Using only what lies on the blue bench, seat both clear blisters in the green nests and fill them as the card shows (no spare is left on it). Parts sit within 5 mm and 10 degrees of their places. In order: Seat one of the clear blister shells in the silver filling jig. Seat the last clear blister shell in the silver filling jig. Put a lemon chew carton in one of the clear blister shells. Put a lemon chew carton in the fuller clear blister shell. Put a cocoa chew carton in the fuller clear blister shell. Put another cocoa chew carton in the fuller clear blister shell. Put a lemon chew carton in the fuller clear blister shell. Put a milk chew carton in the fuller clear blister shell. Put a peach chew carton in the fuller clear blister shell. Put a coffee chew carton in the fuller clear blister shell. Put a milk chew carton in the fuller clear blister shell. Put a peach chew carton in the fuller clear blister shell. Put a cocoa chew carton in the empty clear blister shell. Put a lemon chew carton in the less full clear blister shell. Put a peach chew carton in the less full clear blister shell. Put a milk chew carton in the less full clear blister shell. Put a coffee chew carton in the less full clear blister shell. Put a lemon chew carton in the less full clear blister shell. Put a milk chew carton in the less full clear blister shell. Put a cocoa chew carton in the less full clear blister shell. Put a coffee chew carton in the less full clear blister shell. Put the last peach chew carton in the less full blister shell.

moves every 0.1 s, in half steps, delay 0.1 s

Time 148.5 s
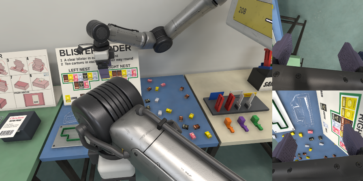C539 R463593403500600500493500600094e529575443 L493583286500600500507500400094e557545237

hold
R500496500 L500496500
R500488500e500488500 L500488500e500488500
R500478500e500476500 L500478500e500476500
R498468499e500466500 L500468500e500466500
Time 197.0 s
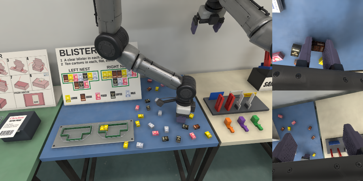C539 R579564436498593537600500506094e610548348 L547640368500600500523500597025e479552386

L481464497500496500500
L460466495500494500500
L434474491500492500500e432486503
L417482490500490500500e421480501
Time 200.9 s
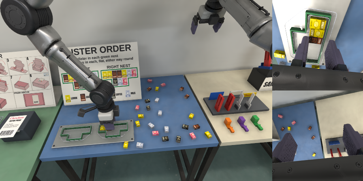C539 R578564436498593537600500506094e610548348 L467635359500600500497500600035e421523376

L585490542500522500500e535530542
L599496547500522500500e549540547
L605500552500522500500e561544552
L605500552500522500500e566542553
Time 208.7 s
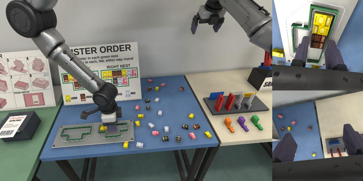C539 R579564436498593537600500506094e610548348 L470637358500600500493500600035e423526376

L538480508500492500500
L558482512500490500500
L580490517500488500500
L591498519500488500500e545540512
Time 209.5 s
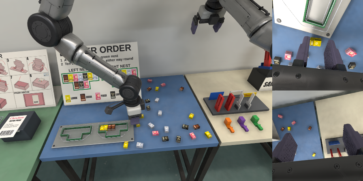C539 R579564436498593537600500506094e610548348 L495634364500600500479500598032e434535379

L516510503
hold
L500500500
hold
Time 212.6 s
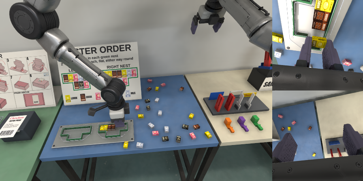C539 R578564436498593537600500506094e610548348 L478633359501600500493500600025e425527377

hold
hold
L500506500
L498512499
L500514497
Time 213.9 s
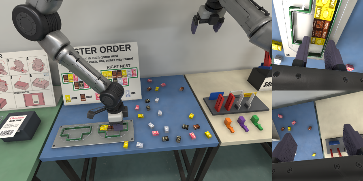C539 R578564436498593537600500506094e610548348 L476637359501600500494500600033e426528376

L500498500500498500500
L507492501500492500500
L516484500500484500500
L534480503500476500500
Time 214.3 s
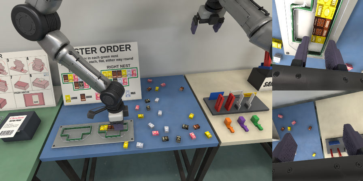C539 R578564436498593537600500506094e610548348 L477635359500600500490500600035e426528376

L551482504500470500500e514512496
L573490507500466500500
L586498507500466500500
L593500505500468500500
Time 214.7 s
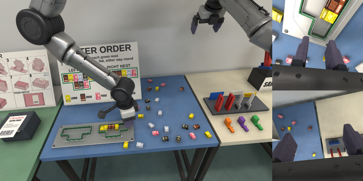C539 R578564436498593537600500506094e610548348 L489632360500600500468500595035e429531375

L590500505500468500500
L580506507500468500500e553536490
L567512507500468500500e550532490
L547516506500472500500e540522489
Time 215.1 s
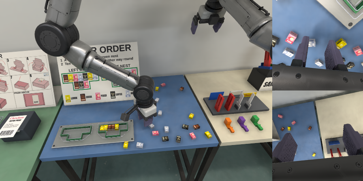C539 R579564436498593537600500506094e610548348 L507633361500600500447500585035e440539371

L531516500500478500500
L514510502
hold
hold
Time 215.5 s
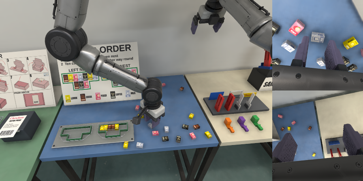C539 R579564436498593537600500506094e610548348 L513636362500600500436500577035e447543369

hold
L500512497500498500500
L498522496500496500500
L500522497
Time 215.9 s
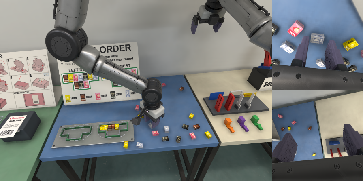C539 R578564436498593537600500506094e610548348 L513638362500600500436500576035e447543369

L500516500501498498500
L500510500
hold
L500500500
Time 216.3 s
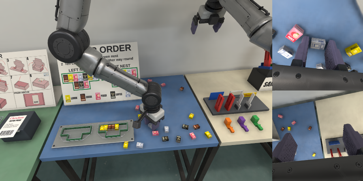C539 R578564436498593537600500506094e610548348 L513641361500600501435500576035e449544368

L499500502500500500486
L499500502
hold
hold
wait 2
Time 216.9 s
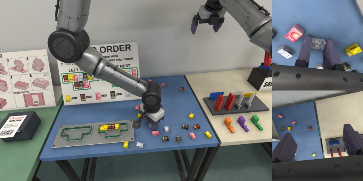C539 R578564436498593537600500506094e610548348 L513641361500600501434500576025e449544368

L500498500
L500484500500504500500
L497470500500508500495
L483464499500518500500
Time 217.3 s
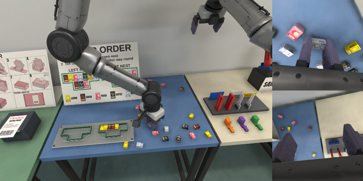C539 R579564436498593537600500506094e610548348 L513638361501600501436500577025e448543369

L464466496499526502500
L441474495499532502500
L424482496500536500500e442464525
L413492495500538500500e441460526
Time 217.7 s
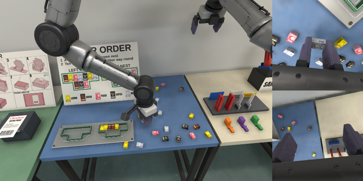C539 R579564436498593537600500506094e610548348 L506632361500600500449500586025e440539371

L410498495500538500500e446460520
L417502493498538499500e455462517
L429506495498536499500
L450512497500532500500
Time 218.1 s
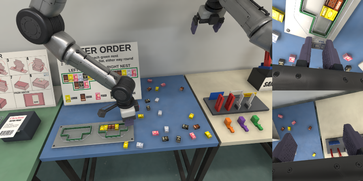C539 R578564436498593537600500506094e610548348 L486631359501600500479500598025e428531375

L467514499502524501500
L487508500500512500500
L496504499499504502500
hold
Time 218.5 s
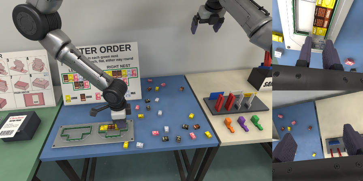C539 R578564436498593537600500506094e610548348 L480634359501600500493500600025e426528377

L500500500500500500500
L500500500
L501506498
L503512497
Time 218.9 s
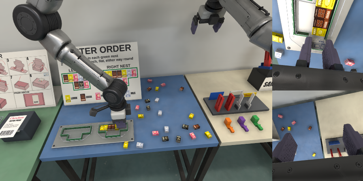C539 R578564436498593537600500506094e610548348 L480634359500600500494500600025e426528377

L503512497
L498510499
L496506499
L496504499500500500510
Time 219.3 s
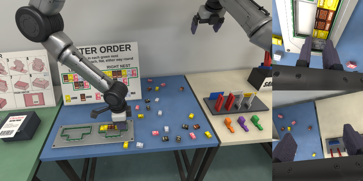C539 R578564436498593537600500506094e610548348 L480636358500600500493500600025e427530377

hold
hold
hold
hold
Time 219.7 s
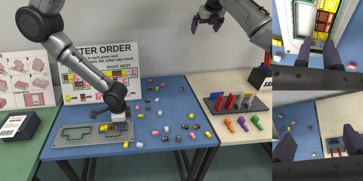C539 R578564436498593537600500506094e610548348 L479637358500600500493500600033e427530377

hold
L500500503
L502492507500504500500
L507484514500508500500
L515480529500510500500
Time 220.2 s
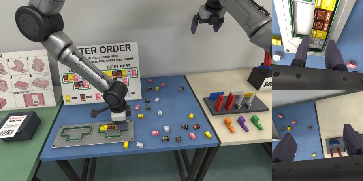C539 R579564436498593537600500506094e610548348 L480635359500600500495500600035e427529377

L525482545500512500500
L537488562500514500500e514506548
L542496572500516500500e523510559
L545500577500516500500
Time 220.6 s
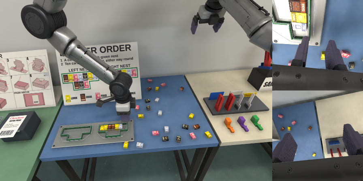C539 R578564436498593537600500506094e610548348 L486632370500600500505500600035e428529384

L543502576500514500500
L538508566500514500500
L532512555500514500500
L523516541500512500500
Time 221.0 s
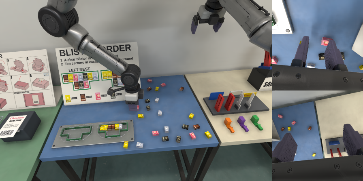C539 R578564436498593538600500506094e610548348 L494633385500600500516500599035e434531395

L515516529500510500500
L508510512
L502502504
hold
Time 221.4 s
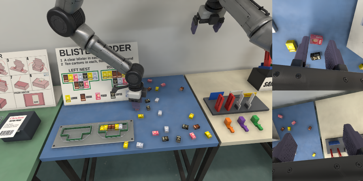C539 R579564436498593537600500506094e610548348 L497636390500600500521500598035e438533400

hold
L500506497
L500510494500498500500
L500514494
L498516499500498500500
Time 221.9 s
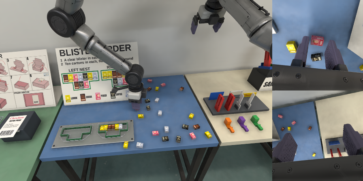C539 R578564436498593537600500506094e610548348 L497637389500600500521500598035e439534399

L500516500
L500514500
L500508500
hold
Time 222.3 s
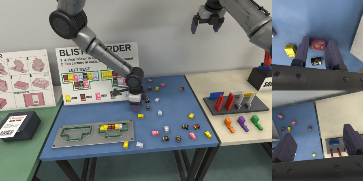C539 R579564436498593537600500506094e610548348 L497640389500600500520500598035e441535399

hold
L500500500500500500486
hold
L500500500
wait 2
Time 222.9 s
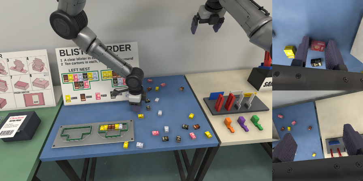C539 R578564436498593537600500506094e610548348 L497641389500600500520500598031e441535399

hold
L500498500
L500484500500498500495
L498470496500496500500e482486506
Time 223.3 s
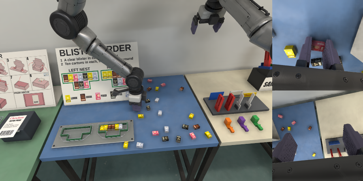C539 R579564436498593537600500506094e610548348 L497640389500600500520500598025e441535399

L492464485500492500500
L485466469500490500500
L474474447500486500500
L467482430500486500500
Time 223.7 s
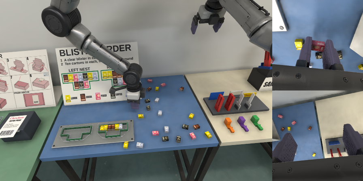C539 R579564436498593537600500506094e610548348 L495633384500600500514500599025e436532397

L462490421500484500500
L462498418500484500500
L465504426500484500500
L469506437500486500500e487494460
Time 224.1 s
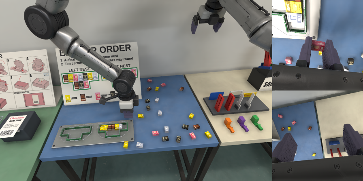C539 R578564436498593537600500506094e610548348 L487631368500600500502500600025e429530385

L478510455500488500500e495498472
L486514470500492500500e501502480
L494510485500494500500e502504488
hold
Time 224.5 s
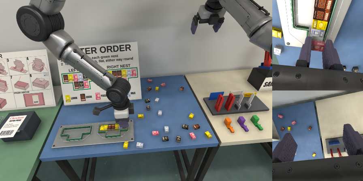C539 R578564436498593537600500506094e610548348 L483633359500600500494500600025e427529378

hold
hold
L498506499
L498512499
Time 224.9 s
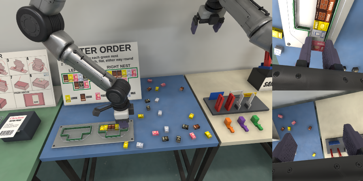C539 R578564436498593537600500506094e610548348 L483634359500600500493500600025e428530378

L500514500
L502510501
L500506500
L498504499500500500510
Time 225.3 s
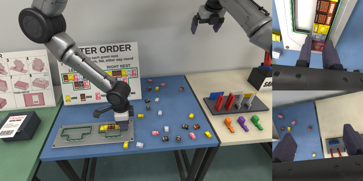C539 R579564436498593537600500506094e610548348 L483636359500600500493500600025e429531378

hold
hold
hold
hold
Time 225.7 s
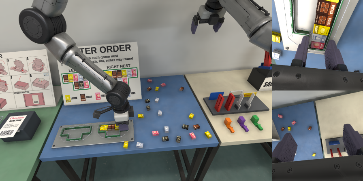C539 R578564436498593537600500506094e610548348 L482637359500600500493500600035e429531377

L505492507
L512484513500498500500
L526480528500494500500
L540482542500492500500
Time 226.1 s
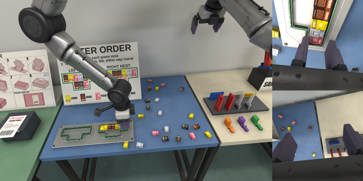C539 R578564436498593537600500506094e610548348 L484634361500600500492500600035e429531378

L558490559500494500500
L567496570500494500500e536522544
L570500575500494500500
L569502574500494500500
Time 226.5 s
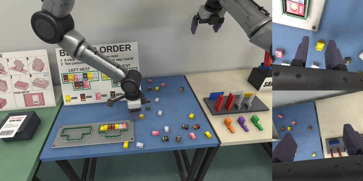C539 R579564436498593537600500506094e610548348 L496632373500600500487500599035e433533384

L562506563500492500500
L553512552500492500500
L537516539500494500500
L525516526
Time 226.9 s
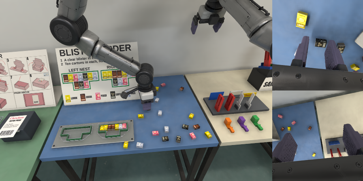C539 R579564436498593537600500506094e610548348 L509634386500600500482500598035e442538392

L511508512
hold
L500500500
hold
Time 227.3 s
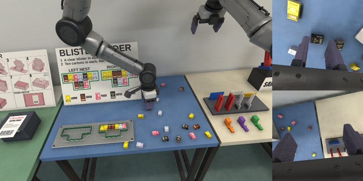C539 R578564436498593537600500506094e610548348 L511636389500600500481500598035e446540393

L500502500
L497512497500498500500
L497522495
L498522496
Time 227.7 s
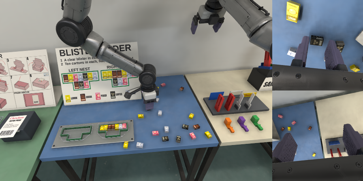C539 R578564436498593537600500506094e610548348 L510638388500600500480500598035e446540393

L500516500
L500510500
hold
hold
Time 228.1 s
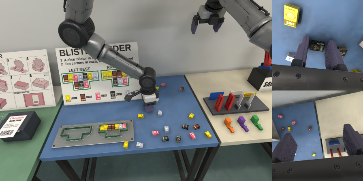C539 R579564436498593537600500506094e610548348 L510641388500600500480500598035e448541392

L499500502500500500486
hold
hold
hold
hold
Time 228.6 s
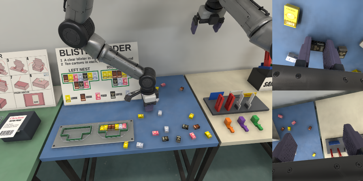C539 R578564436498593537600500506094e610548348 L510641388500600500480500598025e448541392

hold
L500496500500500500495
L500484500e492494509
L497470497500502500500
L486464488
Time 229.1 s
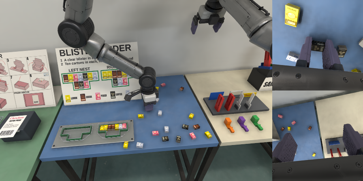C539 R579564436498593537600500506094e610548348 L510639388500600500480500598025e447541393

L471466476500504500500
L452474457500506500500
L437482447500506500500
L427492438500504500500
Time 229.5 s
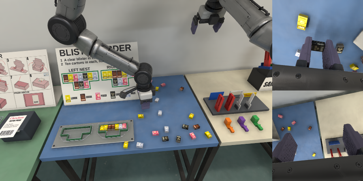C539 R579564436498593537600500506094e610548348 L506633385500600500483500598025e440537391

L424498436500504500500
L423500433500506500500e456470465
L423500433500506500500e459468468
L422500434500506500500e462468465
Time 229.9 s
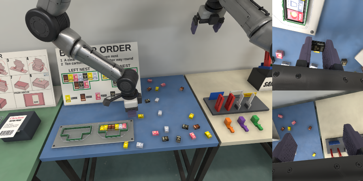C539 R578564436498593537600500506094e610548348 L489631370500600500487500599025e429530383

L424500436500506500500e464470465
L433502443500504500500
L443506452500504500500
L459510465500504500500
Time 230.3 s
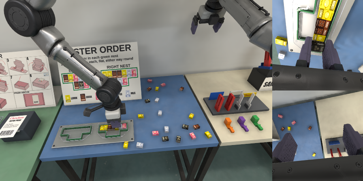C539 R578564436498593537600500506094e610548348 L473631356500600500491500600025e422524376

L471514478500504500500
L488510490
hold
hold
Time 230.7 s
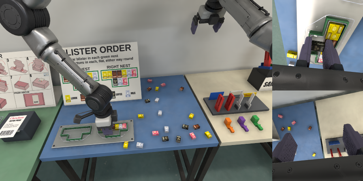C539 R578564436498593537600500506094e610548348 L467634351501600500494500600025e421523372

hold
L500508500
L500514500
L500512500
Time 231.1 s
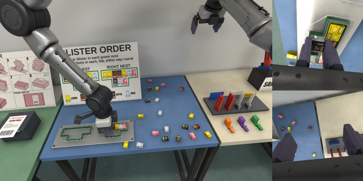C539 R578564436498593537600500506094e610548348 L467635351501600500494500600025e421523372

L497508500
L496506502
L497504503500500500510
L500502503
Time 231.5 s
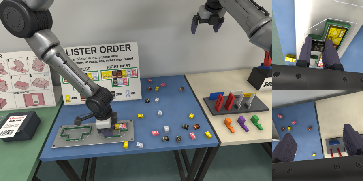C539 R578564436498593537600500506094e610548348 L466636351500600500494500600025e422524372

hold
hold
hold
hold
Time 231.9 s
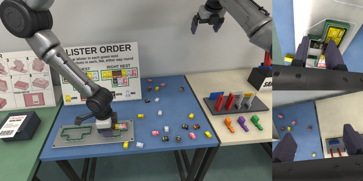C539 R578564436498593537600500506094e610548348 L466637351501600500494500600035e422525372

hold
L507492501500502500500
L518482500
L538480501500504500500
L557482504500504500500
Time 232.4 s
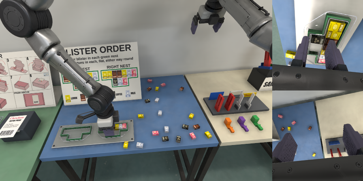C539 R578564436498593537600500506094e610548348 L469634351501600500495500600035e422524372

L580490505500506500500e532532514
L593498505500506500500e547542516
L603500505500506500500e556548511
L601500504e562546508
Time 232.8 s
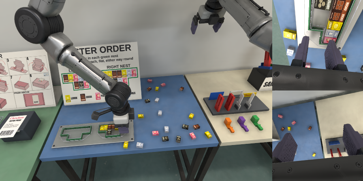C539 R578564436498593538600500506094e610548348 L486633352501600500499500600035e428530375

L601500504500504500500e564546507
L600500506500506500500e567544507
L601500504500506500500e571542505
L598502504500504500500e573538504
